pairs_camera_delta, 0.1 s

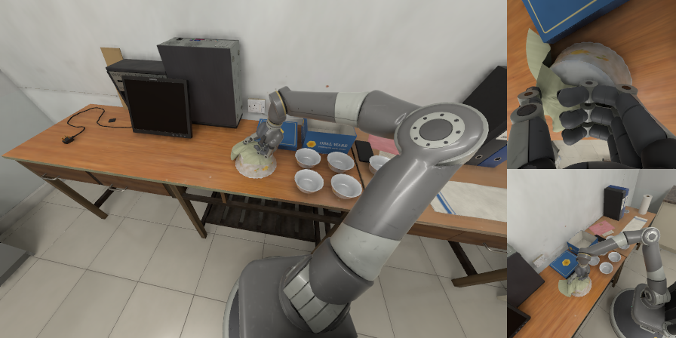R 42 -75 802, -20 54 81, 79 58 -19, 51, tips 0 -100 172, 30 -26 119, 0 -26 118, -30 -26 118. Base. Head -5 48. Camera 1362, 0 -67 -74

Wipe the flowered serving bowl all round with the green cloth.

position x=+0 y=+1 z=+12 rotation rx=-0.5 ry=-13.0 rz=-15.9 grip=-15 thumb thumb_x=+0 thumb_y=+8 thumb_z=+4 index index_x=+0 index_y=+0 index_z=+0 middle middle_x=+0 middle_y=+1 middle_z=+2 ring ring_x=+0 ring_y=+2 ring_z=+1 | base forward=+0 left=+0 turn_left=+0.0
